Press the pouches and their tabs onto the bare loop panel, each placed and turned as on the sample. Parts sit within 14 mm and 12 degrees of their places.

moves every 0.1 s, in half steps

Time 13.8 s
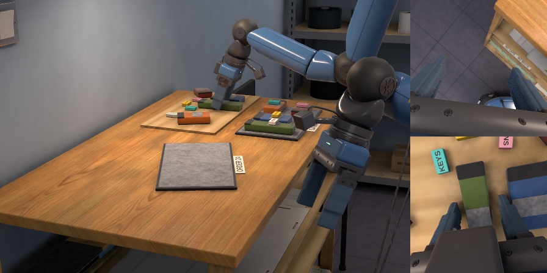C518 R508623696468594512537500593059e594587649 L540610480463592487485508599094e626586523

R500500500500500500500
hold
hold
hold
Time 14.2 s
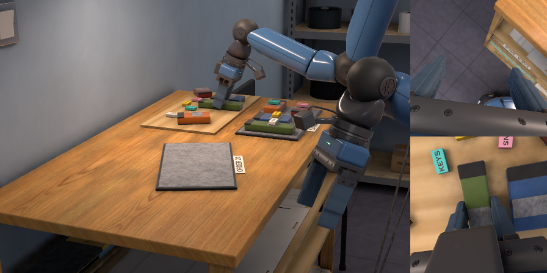C518 R508623696468594512537500593037e594587649 L540610480463592487485508599094e626586523

hold
hold
R500466494500500500490
R499432488500498500490
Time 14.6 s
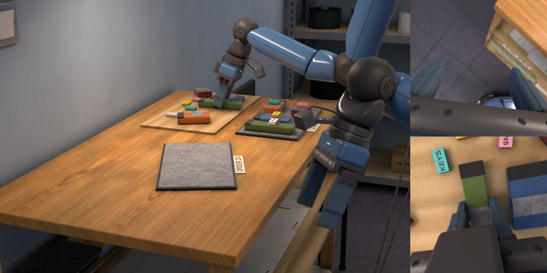C518 R509622695468594512537500593033e594586649 L540610480463592487485508599094e626586523

R496416474500494500500
R495416456500492498500
R493440427498492496500
R488472403498492496500
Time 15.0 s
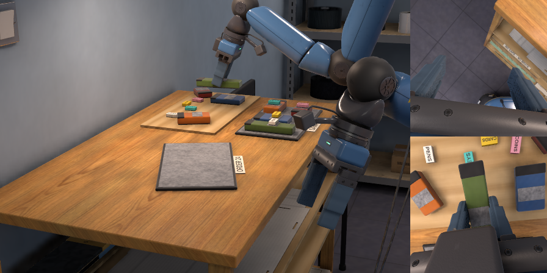C518 R507604685469594511533500595032e590585649 L540610480463592487485508599094e626586523

R487492393498492496500
R487498393498492496500
R487500393498492498500
R487500393496492500500
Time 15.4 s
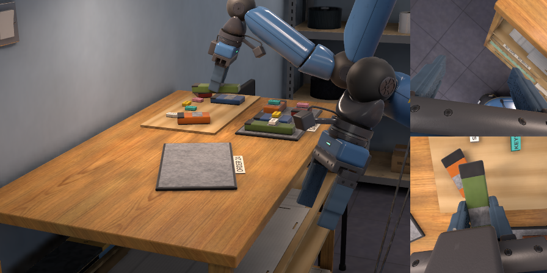C518 R504603661470595509527500596032e590586642 L540610480463592487485508599094e626586523

R487500393496492500500
R487500391496492500500
R487500391496492502500
R487500391494492502500
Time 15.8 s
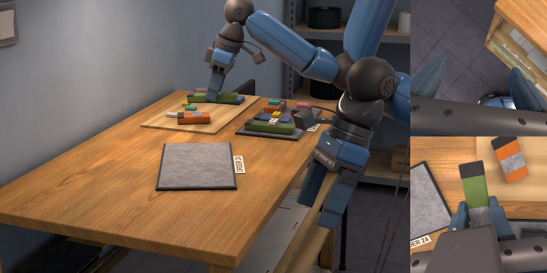C518 R501603637470595505521502598032e589586636 L540610480463592487485508599094e626586523

R485500391494490502500
R485498393494490502500
R487498393494492502500
R487500391494492502500
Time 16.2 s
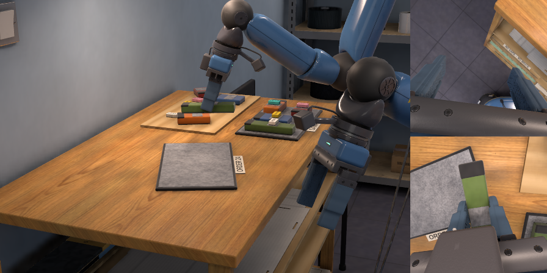C518 R498603613469595499515506599032e585584630 L540610480463592487485508599094e626586523

R487500393494492502500
R485498393496492502500
R485498393500492504500
R487500395502492504500
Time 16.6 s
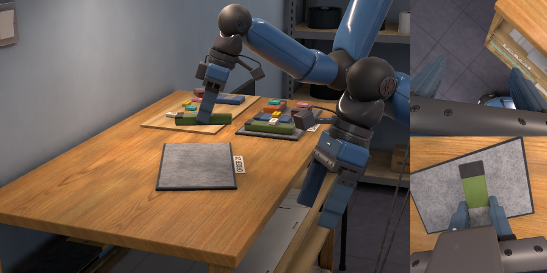C518 R495603592468595496510508599032e580581622 L540610480463592487485508599094e626586523

R487502395504492502500
R486508397508494503500
R488524401508494503500
R490538411506494502500
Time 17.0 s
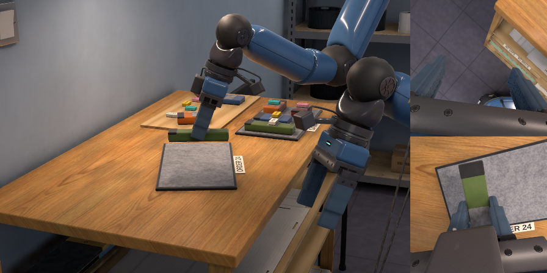C518 R492605569466594499505503600032e574576610 L540610480463592487485508599094e626586523

R490542431504494500500
R493538451502496500500
R498522476
R500506494
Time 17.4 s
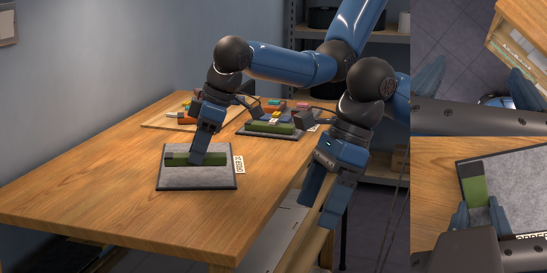C518 R491613554466594500501500600032e572572604 L540611480463592487485508599094e626586523

hold
hold
R500500502
hold
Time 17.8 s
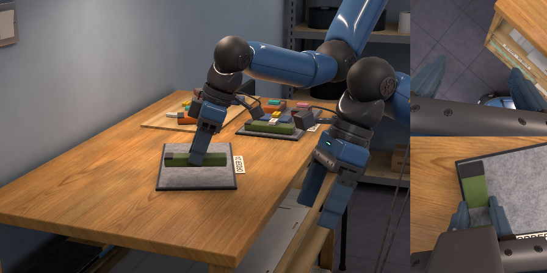C518 R491613555466594500501500600032e572572604 L540610480463592487485508599094e626586523

R500510500
R500524502
R498530502502498500500
R498526502
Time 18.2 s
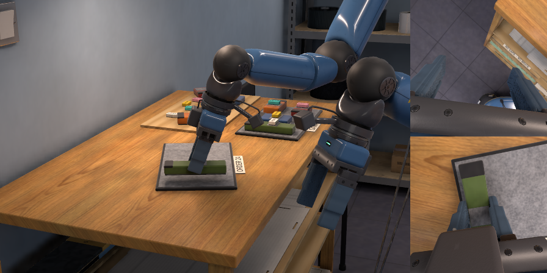C518 R490618555466594501501500600032e572572604 L540610480463592487485508599094e626586523

R500522500
R502520500
R500518500
R500518500
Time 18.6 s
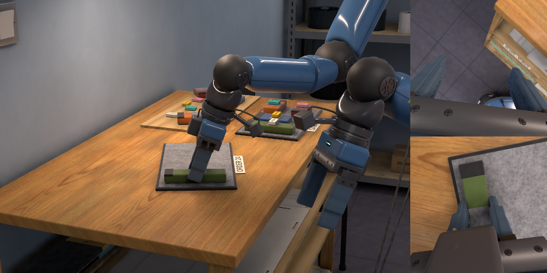C518 R490623555466594501500500600032e573573604 L540610480463592487485508599094e626586523

R500514500
hold
hold
hold
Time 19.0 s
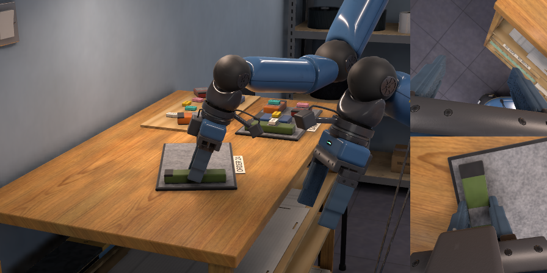C518 R490623555466594500500500600032e572572604 L540610480463592487485508599094e626586523

R500510500
R500506500500500500518
hold
hold
R500504500
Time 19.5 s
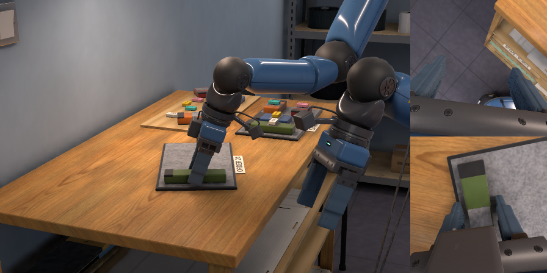C518 R490624555466594501500500600050e573573604 L540611480463592487485508599094e626586523

hold
hold
hold
hold
hold
